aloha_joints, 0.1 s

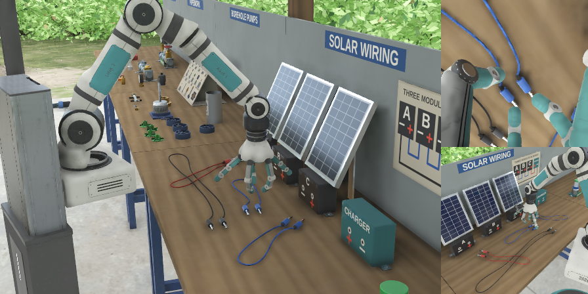R joints 23 26 111 6 43 84, 519 -179 73, 3 6 -100, -37 -93 -7, 48, tips 0 -32 146, 113 -37 129, 18 26 146, -19 26 146, -113 -37 129. Torso joints 679. Base. Camera -402 -1512 719, 49 82 -31, 85 -52 -3
[0.407, 0.454, 1.945, 0.100, 0.746, 1.472, 0.30, 0.000, -0.032, 0.146, 0.113, -0.037, 0.129, 0.018, 0.026, 0.146, -0.019, 0.026, 0.146, -0.113, -0.037, 0.129, 0.679, 0.000, 0.000, 0.000]

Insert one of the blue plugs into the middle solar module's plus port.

[0.400, 0.511, 1.948, 0.113, 0.684, 1.483, 0.31, 0.000, -0.032, 0.146, 0.113, -0.037, 0.129, 0.019, 0.026, 0.146, -0.019, 0.026, 0.146, -0.113, -0.037, 0.129, 0.679, 0.000, 0.000, 0.000]
